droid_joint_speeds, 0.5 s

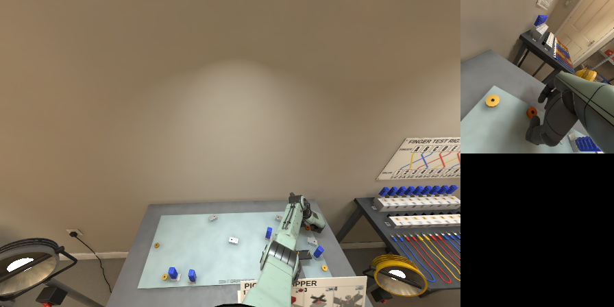R joints 27 39 43 -36 -68 73, 649 -401 31, 0 0 -100, -1 -100 0, 21, tips 22 29 128, 23 84 130, 8 53 90, -13 48 80. Torso joints 685. Base. Camera 117 6 921, 80 5 -60, 7 -100 0

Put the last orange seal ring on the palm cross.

[0.00, 0.05, -0.20, -0.04, 0.12, 0.10, 0.82, 0.000, 0.000, 0.000, 0.000, 0.000, 0.000, 0.000, 0.000, 0.000, 0.000, 0.000, 0.000, 0.000, 0.000, 0.000, 0.000]
